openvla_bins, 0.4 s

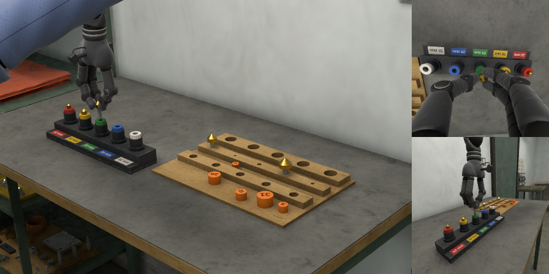R -281 -93 1811, -1 90 44, -71 -32 63, 5, tips 0 -12 175, 15 14 177, -15 16 177. Camera 751, -4 -92 -39

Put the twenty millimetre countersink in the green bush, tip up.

128 133 131 128 128 128 0 128 128 128 128 128 128 128 128 128
